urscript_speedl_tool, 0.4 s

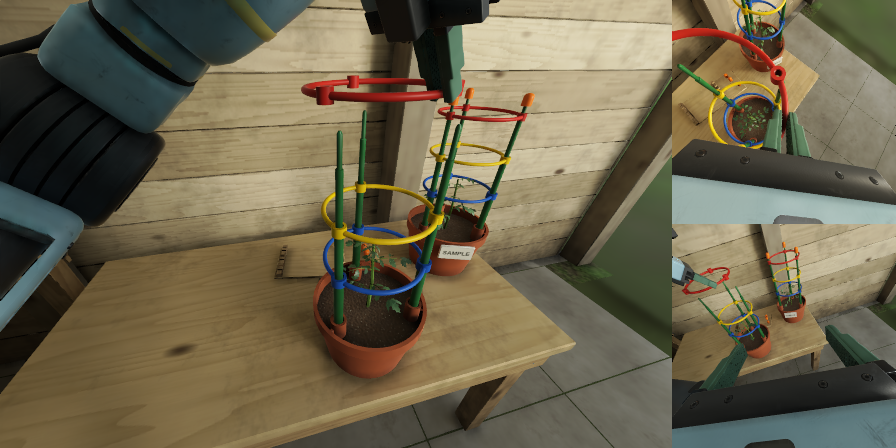R 407 -29 -44, -7 43 90, 100 -2 9, 110. L 119 21 308, 46 81 37, 63 0 -78, 8. Base. Head 9 33. Camera 1286, 0 55 84, 100 0 0

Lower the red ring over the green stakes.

speedl(in_tool([0.000, 0.000, 0.000, 0.00, 0.00, 0.00]), a=5) # right
rq_move(0) # right
speedl(in_tool([0.003, 0.023, 0.049, -0.04, -0.04, 0.06]), a=5) # left
rq_move(255) # left
set_base([0.000, 0.000, 0.000])
set_head([0.00, 0.00])
